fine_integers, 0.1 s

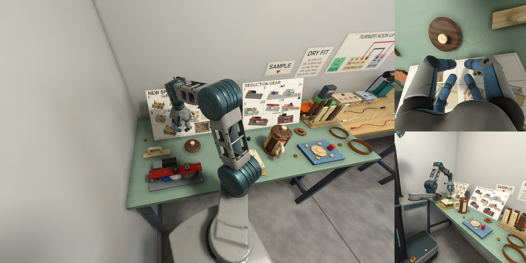R 610 -12 116, 10 -10 -99, 91 41 5, 32, tips 0 -25 158, 26 0 158, 0 26 157, -25 0 158. Base. Camera 15 134 699, 65 -26 -71, -37 -93 0
61027,-1233,11628,16342,25182,-438,3193,0,-2535,15751,2561,0,15773,0,2559,15747,-2521,0,15769,0,0,0

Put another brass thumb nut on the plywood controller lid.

62686,3080,11428,14524,26732,-404,3160,0,-2507,15771,2551,0,15777,0,2549,15750,-2511,0,15773,18,-1,-3
